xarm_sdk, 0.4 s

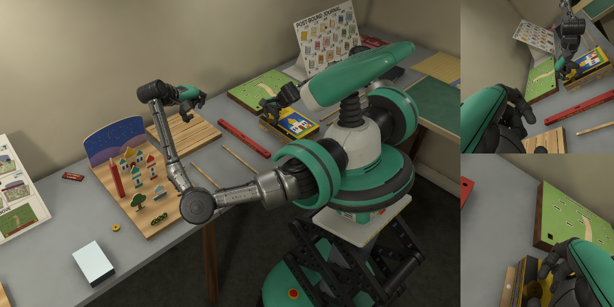R 491 -79 39, 0 0 -100, 95 -31 0, 14, tips 16 26 107, 18 66 108, 7 44 65, -10 40 58, -22 40 53. L 481 287 261, 6 -26 -96, -23 94 -26, 17, tips 17 -24 106, 17 -69 108, 7 -43 74, -10 -40 66, -21 -39 59. Base. Camera -327 832 992, 56 -47 -68, -65 -76 0
right.set_servo_cartesian([490.9, -79.0, 38.9, -179.9, 0.1, 72.0])
right.set_gripper_position(123)
right.move_thumb(16.3, 26.5, 106.8)
right.move_index(17.8, 66.5, 107.7)
right.move_middle(6.7, 44.2, 65.2)
right.move_ring(-9.7, 40.4, 57.9)
right.move_little(-21.7, 39.9, 52.7)
left.set_servo_cartesian([481.1, 286.8, 261.2, -164.7, -0.2, -166.1])
left.set_gripper_position(150)
left.move_thumb(16.6, -24.3, 106.5)
left.move_index(17.2, -69.4, 107.8)
left.move_middle(6.5, -43.1, 74.2)
left.move_ring(-9.9, -40.4, 66.1)
left.move_little(-21.1, -39.5, 59.2)
base.move(0.0, 0.0, 0.0)

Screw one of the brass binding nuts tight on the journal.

right.set_servo_cartesian([490.2, -79.4, 54.6, -179.8, 0.2, 72.1])
right.set_gripper_position(175)
right.move_thumb(16.3, 22.2, 106.8)
right.move_index(16.9, 71.0, 107.7)
right.move_middle(6.7, 43.6, 72.9)
right.move_ring(-9.7, 41.4, 62.2)
right.move_little(-20.7, 38.8, 58.1)
left.set_servo_cartesian([480.9, 286.8, 261.4, -164.7, -0.1, -166.1])
left.move_thumb(16.6, -24.3, 107.0)
left.move_index(17.5, -69.7, 108.1)
left.move_middle(6.6, -43.4, 73.4)
left.move_ring(-9.9, -40.5, 66.3)
left.move_little(-21.6, -39.5, 58.5)
